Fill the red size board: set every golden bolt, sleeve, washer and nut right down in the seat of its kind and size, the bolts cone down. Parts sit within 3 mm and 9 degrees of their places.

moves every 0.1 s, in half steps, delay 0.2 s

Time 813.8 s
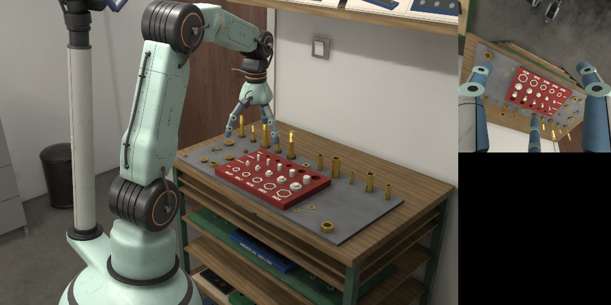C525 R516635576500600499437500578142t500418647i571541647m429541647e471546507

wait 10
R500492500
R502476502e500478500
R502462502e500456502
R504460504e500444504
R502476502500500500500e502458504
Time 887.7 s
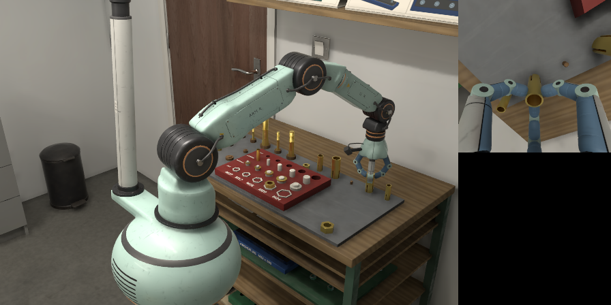C525 R611694607500600500532500595022t500480632i517510632m485508632e545590568

R488464503500498500500
R476462506500496500500t500505497i493496496m506497497
R451464511498492500500i492495495m507497496
R425468521498488500500t500506497
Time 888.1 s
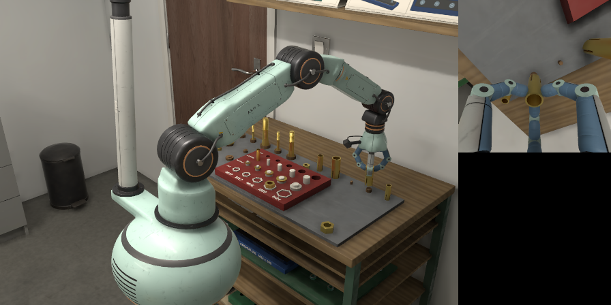C525 R609687608500600500531500595021t500480632i517510632m485508631e543584567

R409476524500486500500
R402484527500484502500
R398486527500482502500
R400488527500482502500
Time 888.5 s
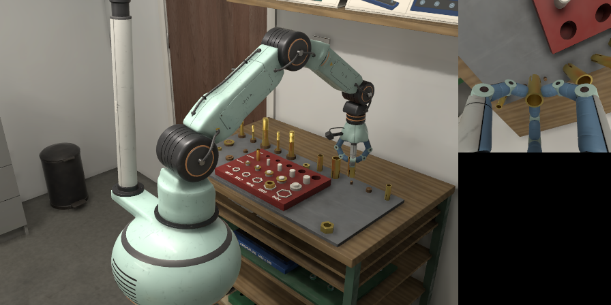C525 R590681613500600500521500598021t500481632i516510632m486509631e532571569

R400488527500482502500
R398490527500482502500
R400490525500482500500
R405492523498484500500
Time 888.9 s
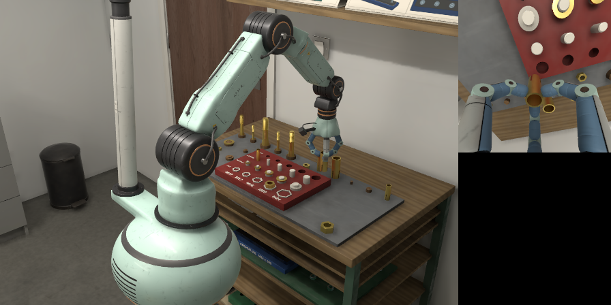C525 R568679619500600500507500600021t500481632i516510632m486509631e520562571

R421496522498490502500
R439502518500494502500
R463510511500496502500
R482514503
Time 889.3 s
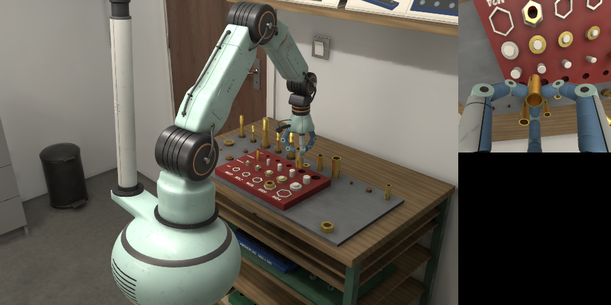C525 R551678623501600500499500600021t500481632i516510632m486509631e512557572

R494512500
R500508500
hold
hold
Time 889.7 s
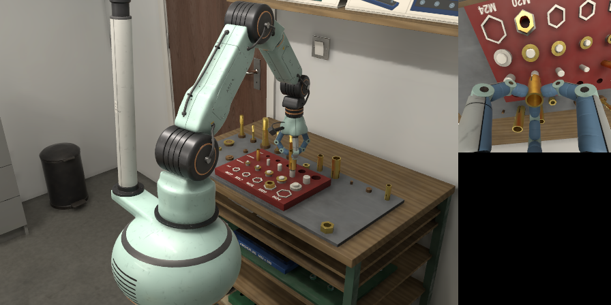C525 R549681624500600499498501600021t500481632i516510632m486509631e512558574

hold
R500502500m506497497
R498504502
R498506502
R500508500
R500510498
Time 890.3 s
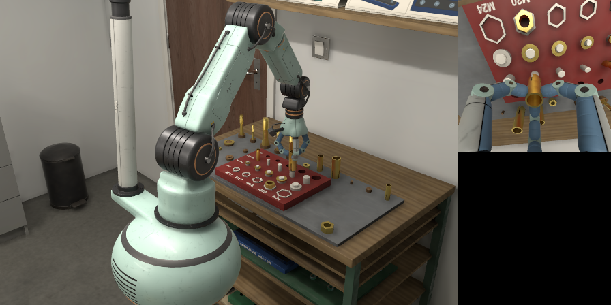C525 R549682624500600499498501600021t500481632i516510632m486509631e512558574

R500510500
R500510500
R500510500
R500510500
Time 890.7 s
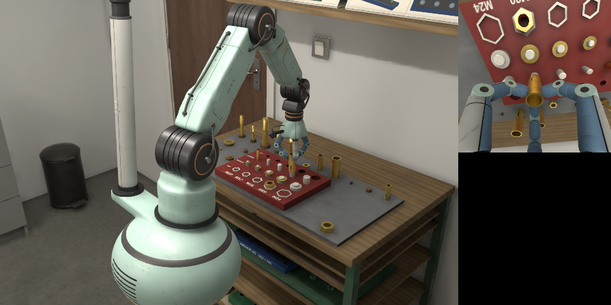C525 R549684624500600499498501600021t500481632i516510632m486509631e513559575

R500510500
R500510500
R500510500
R500508500
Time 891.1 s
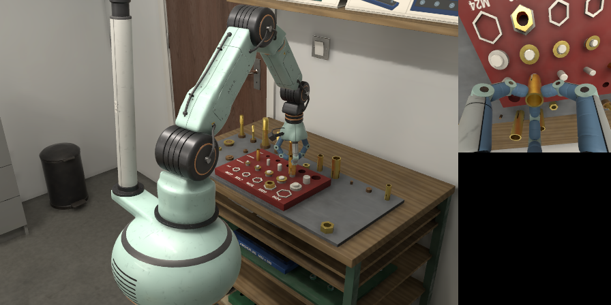C525 R549687624500600499498501600021t500481632i516510632m486509631e513561576

R500508500
R500508500t500503498i496497497m503498498
Rt500500499i499500500m501500500
Rt500498500i502501500m498501500
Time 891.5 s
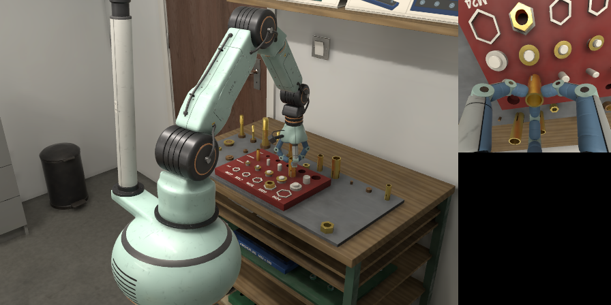C525 R549688624500600499498501600021t500481632i516510632m485509631e514562577

Rt500496500i504502500m496502500
Rt500496500
hold
Rt500499500
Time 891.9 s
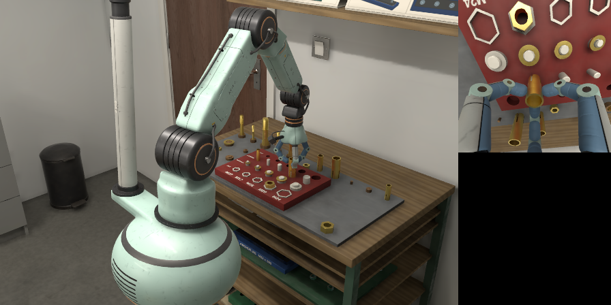C525 R549689624500600499498501600028t500477632i519512632m482510632e514562577

Rm498501500
Rt500500501m498501501
hold
Ri501500501
hold
Rm499501500
R500496500
R500490500
R500478500
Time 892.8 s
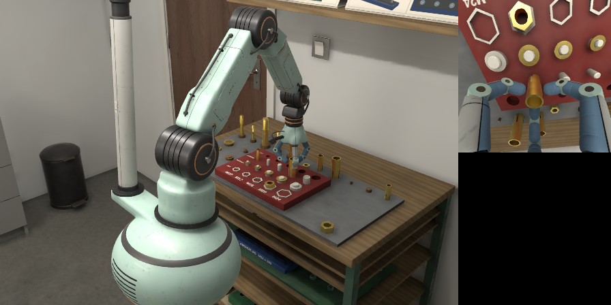C525 R549688624500600499498501600032t500476633i521512633m479512632e514562577

R502466502
R513464511
R532474526
R553490540
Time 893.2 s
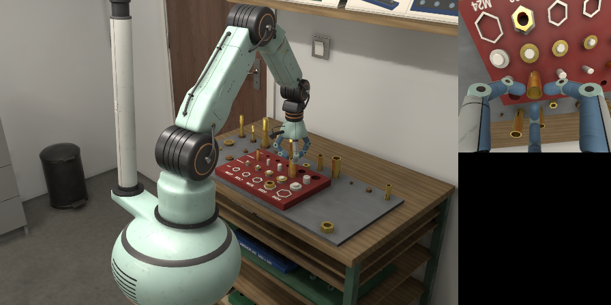C525 R550682625500600500498500600033t500476633i521512633m479512632e513559575

R570500557
R579508565
R583514566
R572524557
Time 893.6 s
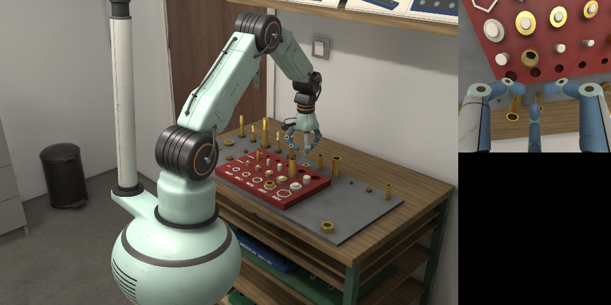C525 R564681636499600499498501600033t500476633i521512633m479512632e519569580

R555534544
R534536528
R515530513
R504520504
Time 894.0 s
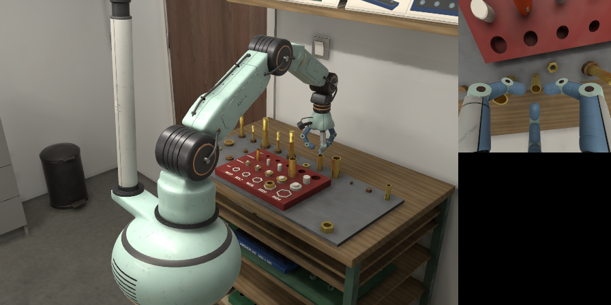C525 R576688646499600499498501600033t500476633i521512633m479512632e527585587

R500514500
hold
hold
R500500500
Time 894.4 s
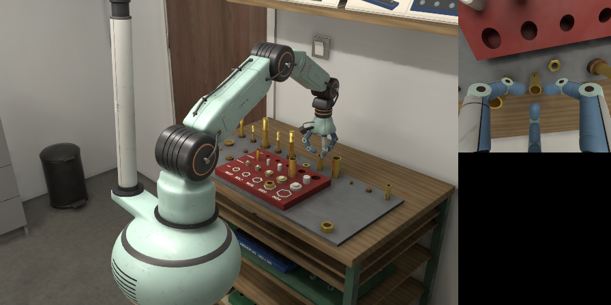C525 R576691646500600499498501600033t500476633i521512633m479512632e527588588

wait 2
R500506502
R498512502
R498518502
R500520500
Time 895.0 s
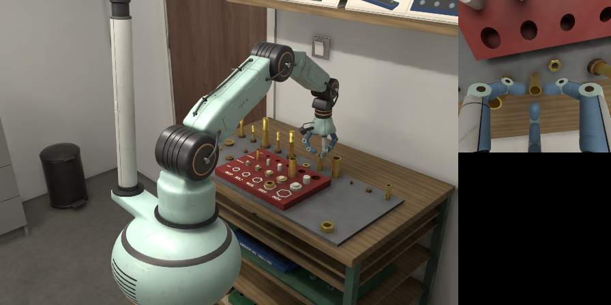C525 R576692646500600499498501600033t500476633i521512633m479512632e527588588

R500520500
R500516500t500505500i495497500m504498500
R500510500
R500506500t500505500m504497500
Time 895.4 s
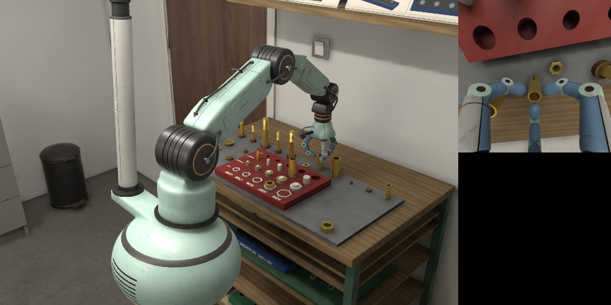C525 R576696646500600499498501600032t500476633i521512633m479512632e528591589

Rt500503500i495497500m504497500
Rt500503500i495497500m504497500
Rt500503500i495497500m504498500
Rt500504500i497499499m504498500
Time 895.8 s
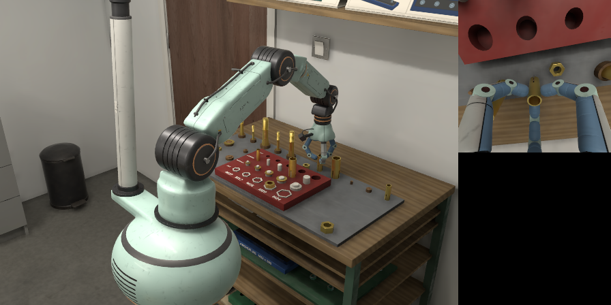C525 R576697646500600500498500600019t500482633i515508633m484509632e528591589

Rt500501499i497499498m502499499
Rt500503497i494496495m505497496
Rt500505495i491494492m509495493
R500494500t500503497i493496495m506497495
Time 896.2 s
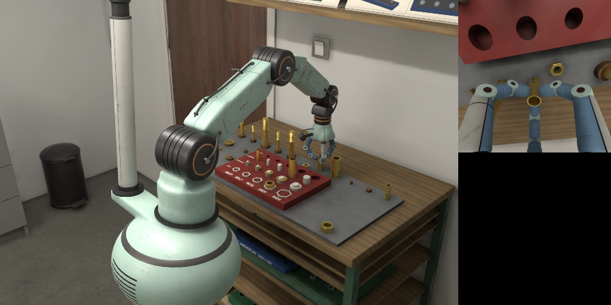C525 R576697646500600500498500600017t500483633i514508633m485508633e528591589

R500488500i494497496m505497497
R500480500i494497497
R498472500
R492464497
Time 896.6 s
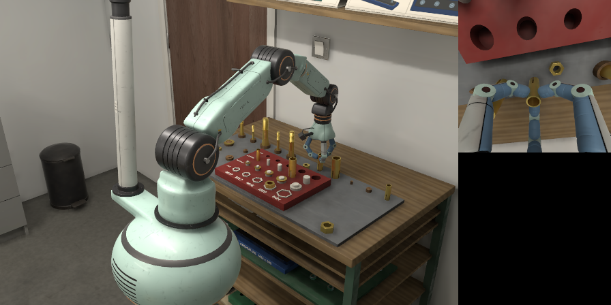C525 R576695646500600500498500600016t500483632i513507632m486508632e528590588

R479460493
R455460487
R432464479
R416470474
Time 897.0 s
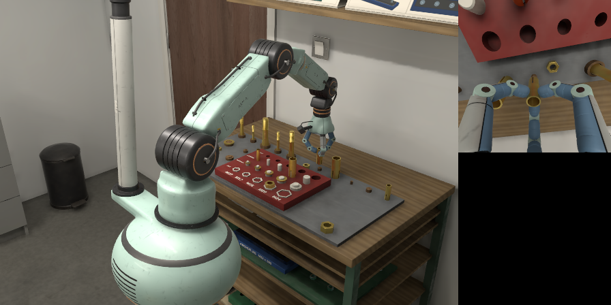C525 R573687646500600500498500600016t500483632i513507632m486508632e524581586

R408476472t500504498i493496495m506497496
R408482472t500505498i492496495m507496496
R412486472t500505497m508496495
R426494477
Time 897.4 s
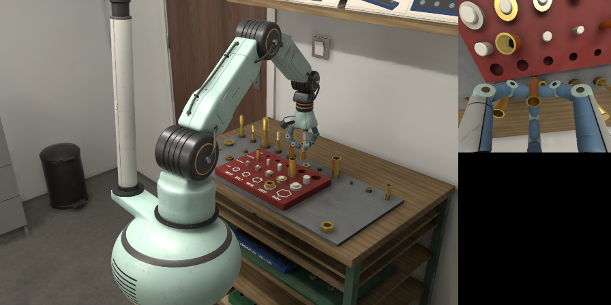C525 R554681640500600500498500600016t500483632i513507632m486508632e513566581

R443500482t500505497
R467508490t500504498i493496496m506497496
R484512495t500503499i494497497m505497497
R494514498
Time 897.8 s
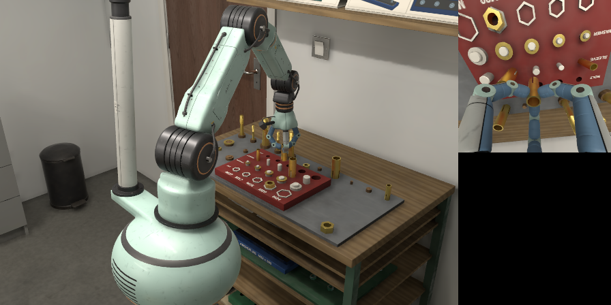C525 R540681635500600500498500600015t500483632i513507632m486508632e507560579

R500508500
Ri494497496
R500500500
hold
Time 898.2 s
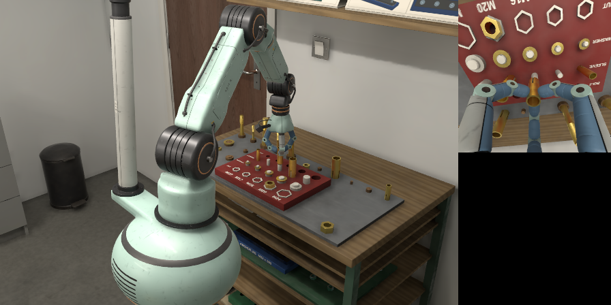C525 R539683635500600499498501600016t500483632i513507633m486507632e508561580

R500500500
hold
R498502500
R496506500
R498508500
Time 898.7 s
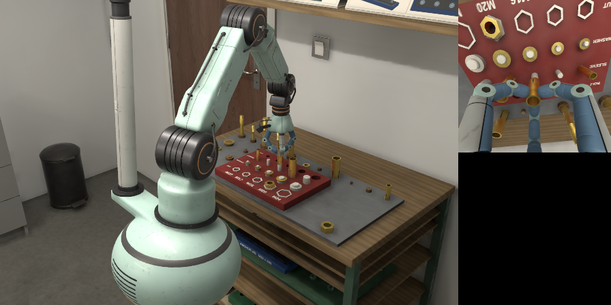C525 R539683635500600499498501600016t500483632i513507632m486507632e508561580

R500510500
R500510500
R500510500
R500510500
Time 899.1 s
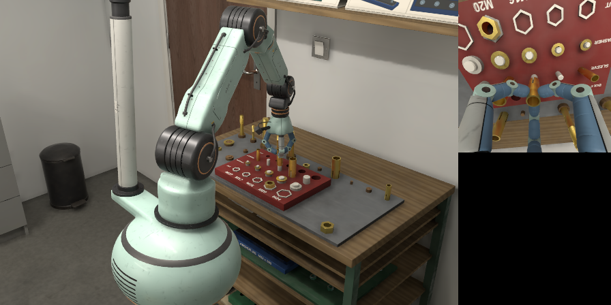C525 R538685635500600499498501600016t500483632i513507632m486507632e508562581

R500510500
R500510500
R500508500
R500508500
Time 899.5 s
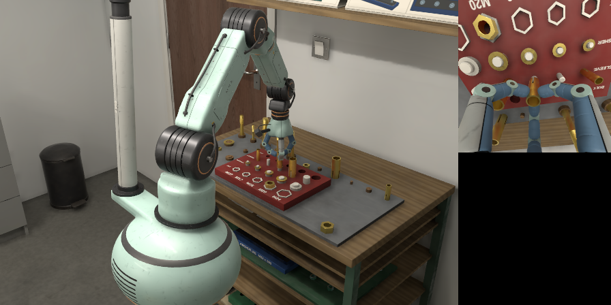C525 R538687635500600499498501600016t500483632i513507632m486507632e509563582

R500510500
R500510500
R500510500t500503498i496497497m503498498
Rt500501499i499499499m501499499
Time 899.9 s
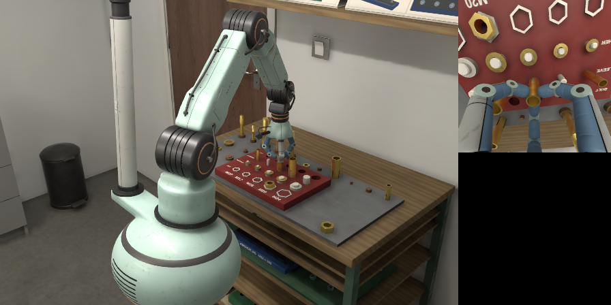C525 R538689635500600499498501600016t500483632i513507632m486507632e509564583

Rt500499500i501501500m499501500
Rt500496500i503502500m498502500
Rt500495500i504502500m496502500
hold
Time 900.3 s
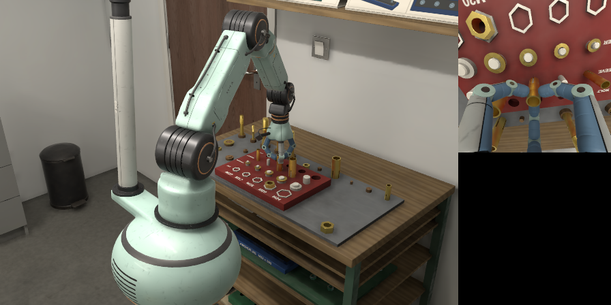C525 R538690635500600499498501600019t500481632i514508633m485508632e509564583

Rt500499500i502501500m498501500
Ri502502500
Ri502502500
Rm499501500
Rm499501501
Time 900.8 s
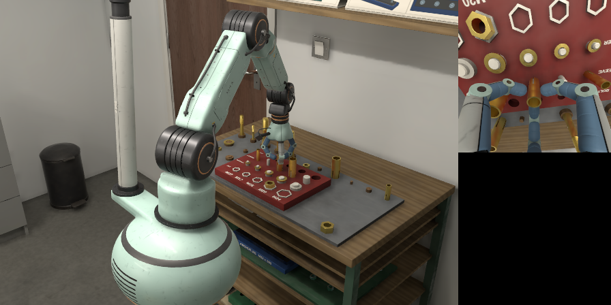C525 R538690635500600499498501600026t500478632i518510633m482510632e509564583

hold
hold
R500494500
R500486500
R500474500
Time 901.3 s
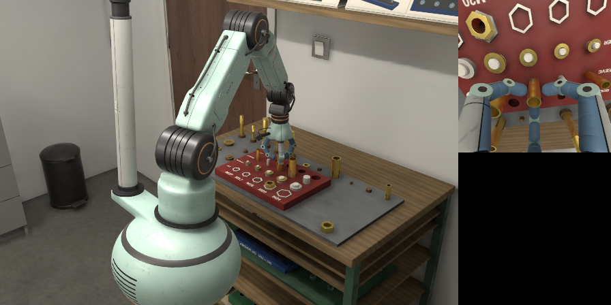C525 R538690635500600499498501600028t500478632i519511633m481511633e509564583

R500462504t500498500i502501500m498501500
R505454516
R512454531m499501500
R522462555
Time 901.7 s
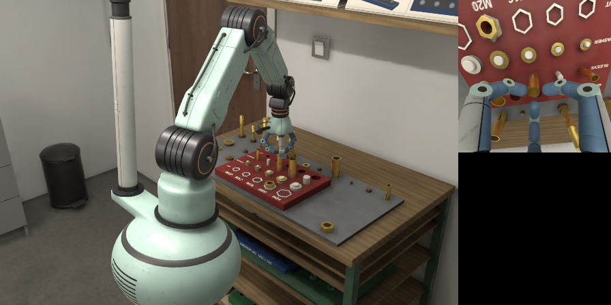C525 R539682637500600500498500600030t500477632i520511633m480511633e507561580

R531472574
R534482588
R536490592
R534494588
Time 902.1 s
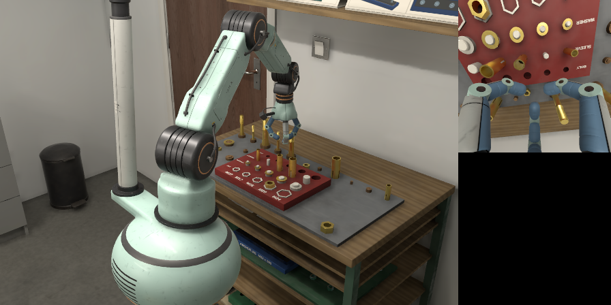C525 R545675651500600499498501600032t500476632i521512633m479512633e509568586

R532494584
R527500568
R519508549
R512514529
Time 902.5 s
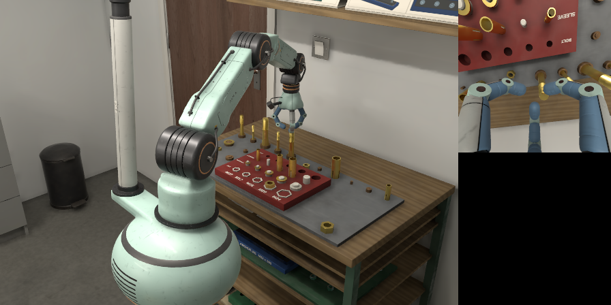C525 R552675668499600499498501600032t500476632i521512633m479512633e513585596

R505514512
R502512504
R500508500
R500504500
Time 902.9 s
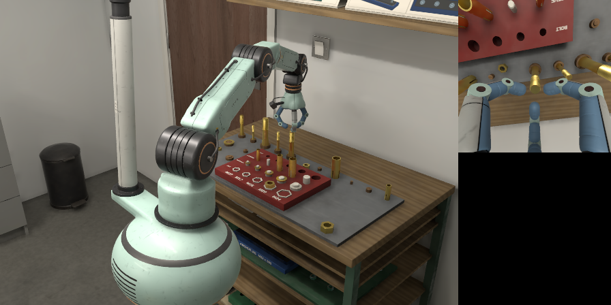C525 R553677672500600499498501600032t500476632i521512633m479512633e514592599

hold
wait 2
R500508500
R500516500
R500522500
